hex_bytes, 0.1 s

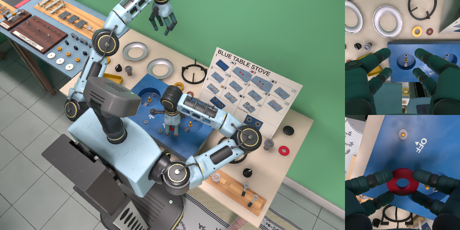R -27 999 559, 1 100 -1, 11 0 99, 25, tips 19 -20 109, 19 21 109, -19 21 109, -19 -20 109. L -63 765 923, 0 100 0, 80 0 -60, 36, tips 19 26 131, 19 -26 131, -19 -26 131, -19 26 131. Base. Camera 1120, -3 85 53, 100 3 0

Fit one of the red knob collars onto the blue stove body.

89780D866800800800E978008008008008008008008008008008008008007FB801800800800AD4800800800800800800800800800800800800800800800
